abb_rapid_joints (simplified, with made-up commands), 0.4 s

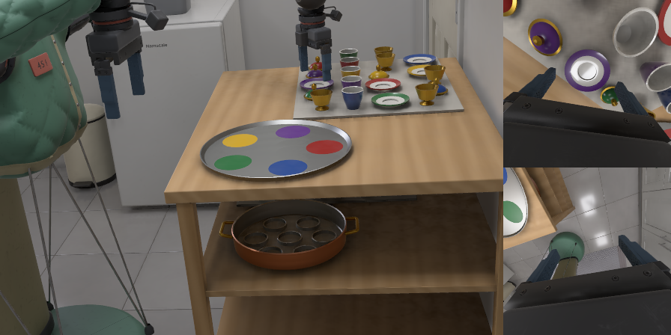R joints 106 82 -82 130 -73 107 -130, 513 -431 243, 0 0 -100, 0 -100 0, 110. L joints 116 56 -123 110 100 -75 85, 730 331 54, -1 0 -100, 59 -81 0, 110. Torso joints 576. Base. Camera 973 -1500 594, -22 89 -40, 98 19 -9
T_ROB_R: MoveAbsJ [106.0,82.2,-81.9,129.9,-72.9,106.6,-129.6], v10, fine, tool0;
T_ROB_R: g_MoveTo 110.0;
T_ROB_L: MoveAbsJ [115.7,55.8,-122.8,109.9,100.0,-74.8,84.7], v10, fine, tool0;
T_ROB_L: g_MoveTo 110.0;
Set_torso [576.2];
Set_base [0.0,0.0,0.0];

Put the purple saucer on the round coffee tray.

T_ROB_R: MoveAbsJ [105.9,82.3,-81.9,130.0,-73.0,106.5,-129.6], v10, fine, tool0;
T_ROB_L: MoveAbsJ [114.1,55.4,-124.0,109.5,98.5,-72.5,84.8], v80, fine, tool0;
Set_torso [577.1];
